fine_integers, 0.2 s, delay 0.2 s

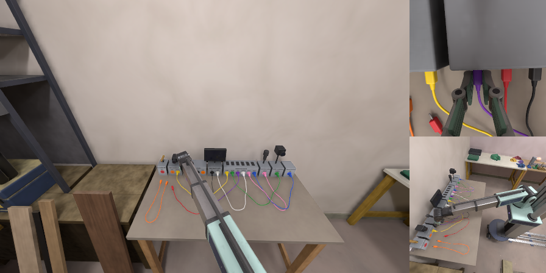R 846 330 893, 32 0 -95, 0 -100 0, 13. Base. Camera 44 172 1692, 86 2 -50, 2 -100 0
84573,33026,89306,30986,26,5143,1275,0,0,0

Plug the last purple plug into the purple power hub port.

86407,33042,89311,30921,25,5548,0,-22,0,3
